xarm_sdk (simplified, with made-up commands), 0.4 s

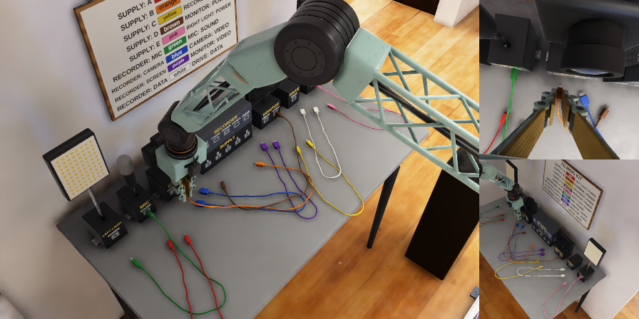R 977 250 65, 16 -1 -99, 0 -100 1, 11. Base. Camera 211 726 1168, 49 -46 -74, -72 -69 -4
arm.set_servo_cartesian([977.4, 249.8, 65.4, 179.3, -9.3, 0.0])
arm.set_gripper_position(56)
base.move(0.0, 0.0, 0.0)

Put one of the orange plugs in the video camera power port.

arm.set_servo_cartesian([988.7, 256.1, 57.9, 179.7, -10.3, 0.1])
arm.set_gripper_position(0)
